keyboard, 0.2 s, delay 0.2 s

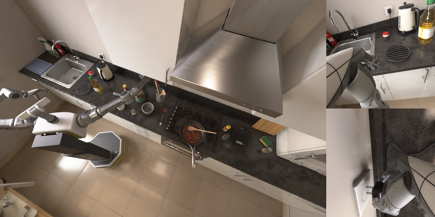R -240 1151 1097, -41 28 87, 22 95 -20, 23, tips 15 28 133, 17 85 135, 7 48 68, -12 46 60. L -1201 1113 697, 30 95 -5, -13 -1 -99, 104, tips 9 10 133, 25 -113 135, 7 -112 136, -11 -113 131. Base. Camera 1338, 2 89 46, 100 -2 0

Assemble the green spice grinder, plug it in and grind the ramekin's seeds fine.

R> r1 w1 x15
